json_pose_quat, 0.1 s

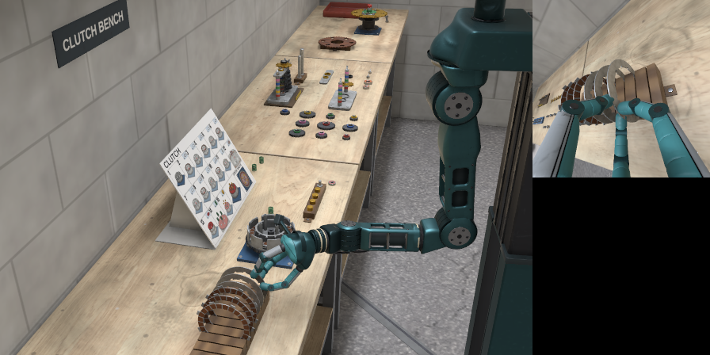R 503 120 953, 77 30 -56, -42 -41 -81, 13, tips 0 -21 153, 3 2 145, -18 10 153. Base. Camera 304 1362 1905, 13 -87 -47, -99 -13 -2
{"arm": {"position": [0.503, 0.120, 0.953], "rotation": [0.356, -0.780, 0.412, -0.307], "gripper": 0.013, "thumb": [0.000, -0.021, 0.153], "index": [0.003, 0.002, 0.145], "middle": [-0.018, 0.010, 0.153]}, "base": [0.000, 0.000, 0.000]}

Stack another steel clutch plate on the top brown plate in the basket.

{"arm": {"position": [0.502, 0.119, 0.958], "rotation": [0.357, -0.780, 0.412, -0.306], "gripper": 0.015, "thumb": [0.000, -0.019, 0.152], "index": [-0.010, -0.005, 0.135], "middle": [-0.017, 0.009, 0.152]}}
